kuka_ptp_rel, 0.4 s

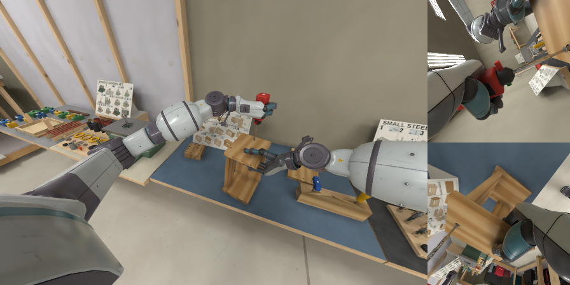R joints 120 31 -114 105 -52 19 -46, 667 179 1038, 2 100 1, 2 1 -100, 11, tips 23 40 153, 31 72 155, 7 72 154. L joints 75 51 -42 98 -42 34 33, 834 152 1209, 88 -48 -2, 48 87 -13, 0, tips 13 -57 140, 27 -38 131, 8 -44 97. Torso joints 474. Base. Head 33 36. Camera 192 47 1450, 68 44 -59, 54 -84 0

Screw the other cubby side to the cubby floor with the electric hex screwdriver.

R: GRIP(0.3)
L: PTP_REL {A1 -0.17, A2 -0.03, A3 0.05, A4 0.01, A5 0.01, A6 0.00, A7 -0.15}
